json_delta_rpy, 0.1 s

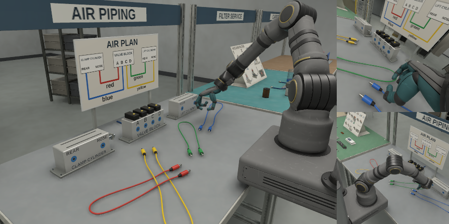R 461 -127 75, -11 32 -94, 94 34 0, 9, tips 15 24 90, 15 54 91, 5 37 62. Base. Camera -39 773 450, 57 -74 -35, -79 -61 1

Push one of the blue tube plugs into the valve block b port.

{"arm": {"position": {"x": 0.6, "y": 2.4, "z": -10.5}, "rotation": {"roll": 0.2, "pitch": 0.1, "yaw": 0.3}}}
